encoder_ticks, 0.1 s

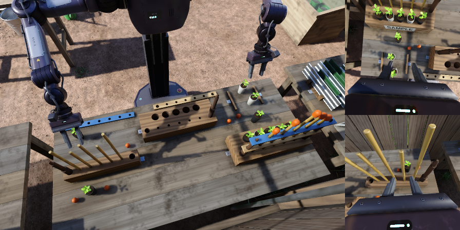R joints 95 89 -112 98 -27 -6 -88, 567 -483 998, 71 4 -70, 5 -100 0, 38. L joints 123 95 -124 119 -73 -11 -67, 428 409 1012, 34 0 -94, 0 -100 0, 52. Torso joints 790. Base. Camera 943 -172 1780, -46 13 -88, 26 97 1
3124,3066,773,3167,1739,1983,1050,38,3451,3128,642,3406,1220,1926,1287,52,790,0,0,2048

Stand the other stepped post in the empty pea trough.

3104,3043,785,3051,1747,2056,1028,38,3451,3128,642,3406,1220,1926,1288,52,790,0,0,2048
